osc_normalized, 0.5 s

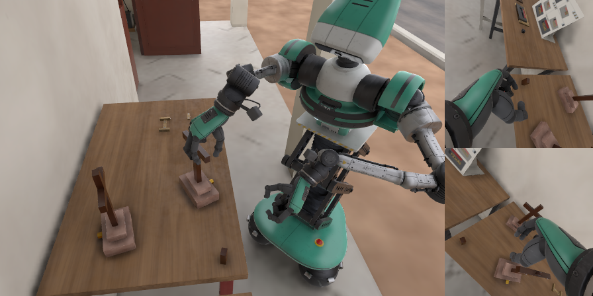R 669 -71 315, 0 -1 -100, 92 -39 1, 38, tips 14 20 125, 24 73 126, 6 73 126, -10 40 66, -22 39 60. L 589 81 167, 49 -74 -46, -61 -66 43, 18, tips 17 -23 107, 17 -70 108, 6 -44 74, -10 -40 66, -21 -39 60. Base. Camera 1069 371 855, -55 -52 -65, -69 72 0

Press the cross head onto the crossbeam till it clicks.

[0.000, 0.000, 0.000, 0.000, 0.000, 0.000, 0.20, 0.000, 0.000, 0.000, 0.000, 0.000, 0.000, 0.000, 0.000, 0.000, 0.000, 0.000, 0.000, 0.000, 0.000, 0.000, 0.002, -0.002, 0.000, 0.000, 0.000, 0.000, 0.62, 0.000, 0.000, 0.000, 0.000, 0.000, 0.000, 0.000, 0.000, 0.000, 0.000, 0.000, 0.000, 0.000, 0.000, 0.000, 0.349, 0.754, -0.128]
